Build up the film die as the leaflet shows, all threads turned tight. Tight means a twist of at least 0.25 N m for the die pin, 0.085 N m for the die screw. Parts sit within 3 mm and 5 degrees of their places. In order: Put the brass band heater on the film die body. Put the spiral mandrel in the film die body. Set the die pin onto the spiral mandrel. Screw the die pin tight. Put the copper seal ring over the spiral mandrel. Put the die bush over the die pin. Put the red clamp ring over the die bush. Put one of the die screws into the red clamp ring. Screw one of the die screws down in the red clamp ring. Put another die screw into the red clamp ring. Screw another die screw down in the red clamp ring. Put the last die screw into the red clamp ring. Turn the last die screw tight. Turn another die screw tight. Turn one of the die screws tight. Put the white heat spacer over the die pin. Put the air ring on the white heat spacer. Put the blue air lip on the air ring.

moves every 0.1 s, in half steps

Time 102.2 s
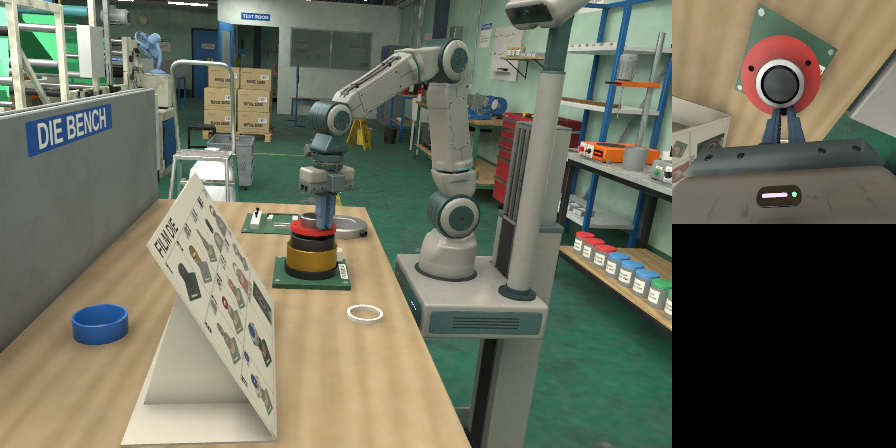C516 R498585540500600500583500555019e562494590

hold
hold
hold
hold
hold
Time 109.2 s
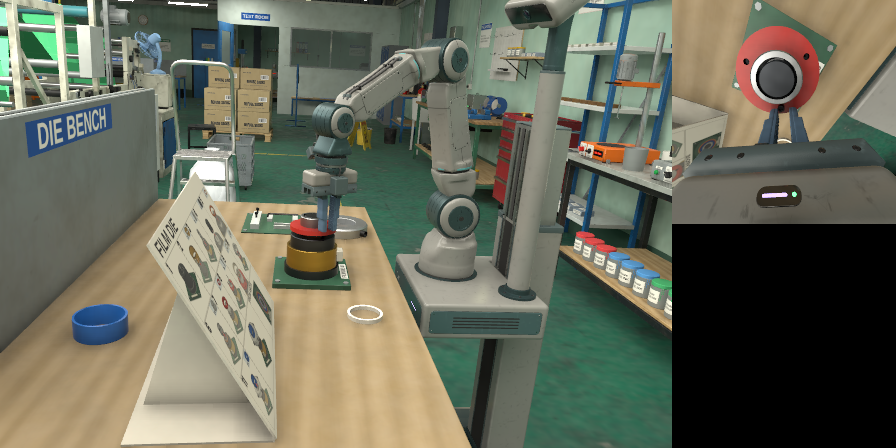C516 R499586539499600500583501556016e563494590

R486500525
R476500512
R480500490
R496500472
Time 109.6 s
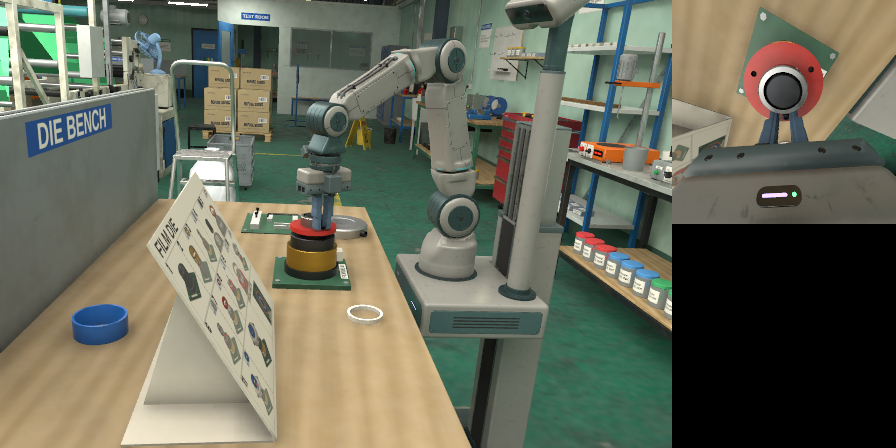C516 R496586541500600500583500555016e561494590

R513500477
R522500494
R517500514
R505498526
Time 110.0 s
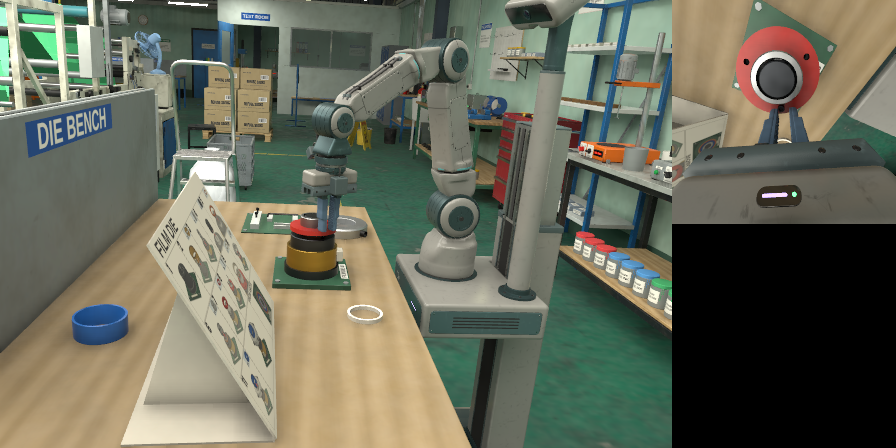C516 R499586539499600500583501556016e563494590

R492498524
R491498511
R498500496
R501500493
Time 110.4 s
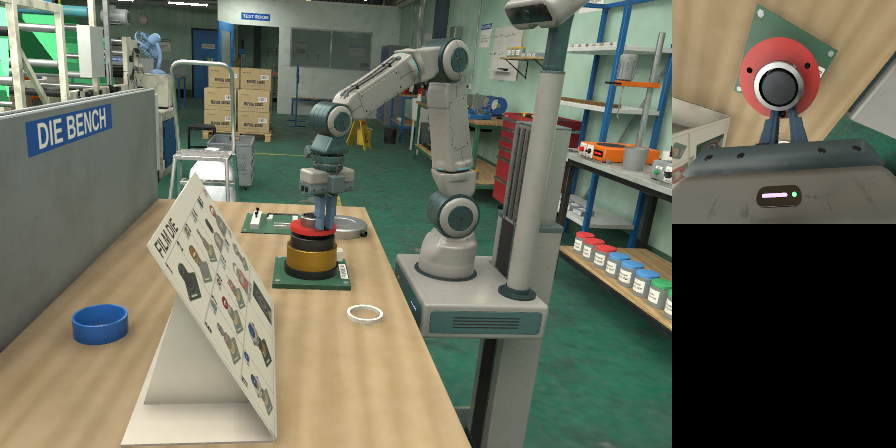C516 R498586540499600500583501556014e563494590

hold
hold
hold
R488500499
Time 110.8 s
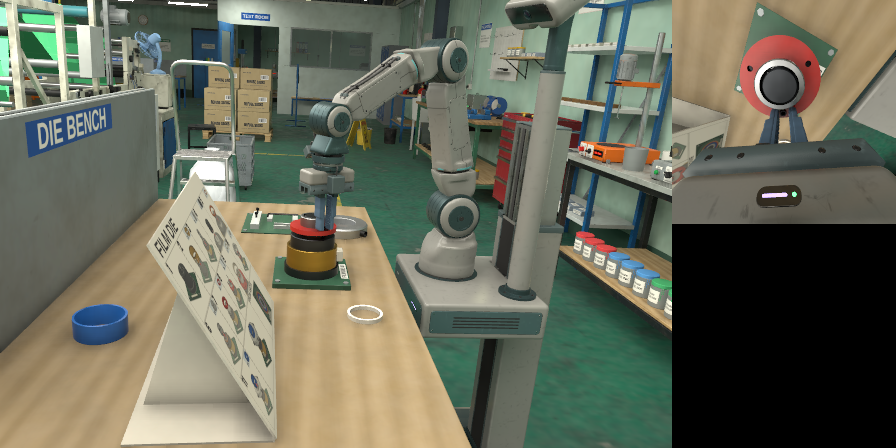C516 R498586540500600500583500555014e562494590

R480500500
R490502490
R503500480
R517500485
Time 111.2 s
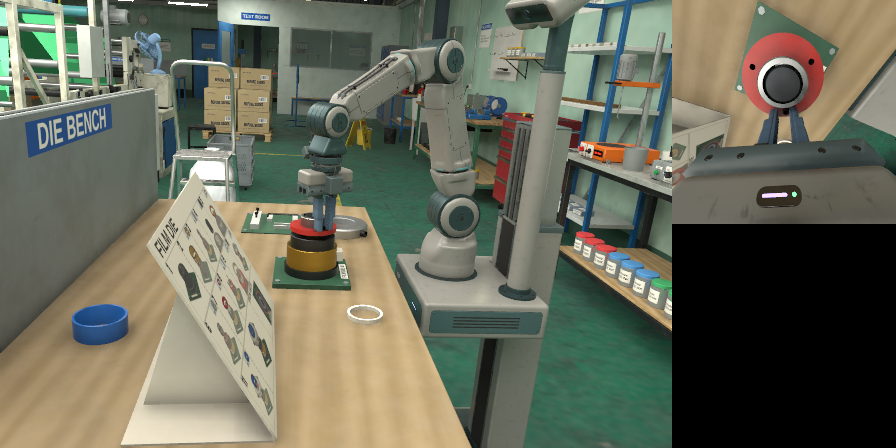C516 R498586538501600501583499555015e560494590

R523500503
R511500521
R494498528
R480498520
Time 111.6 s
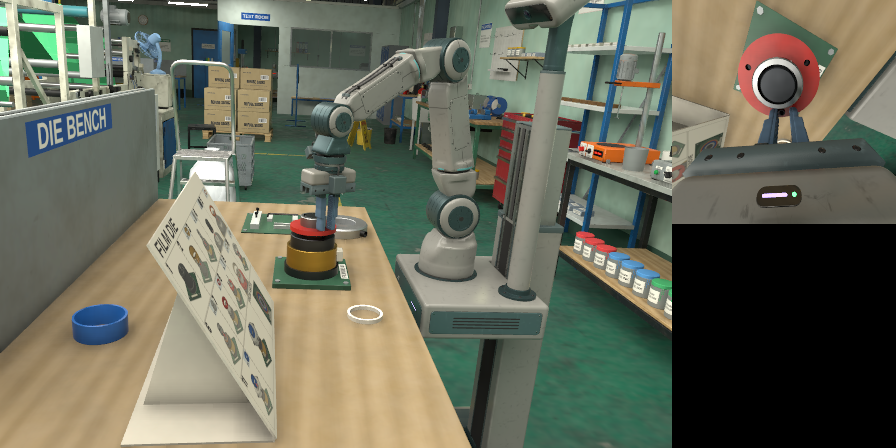C516 R498586541499600499583501556015e564493591

R477500500
R489500479
R505500474
R518500484
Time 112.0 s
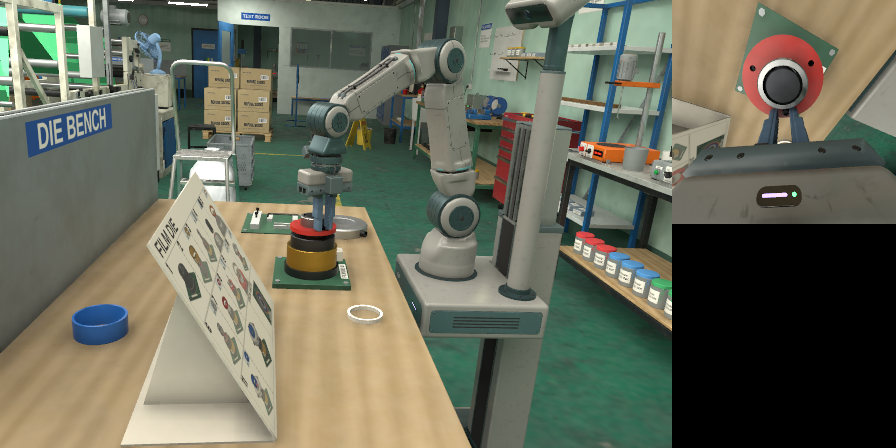C516 R498586539500600501583499555015e560494590

R524500501
R512500520
R495498526
R480500520
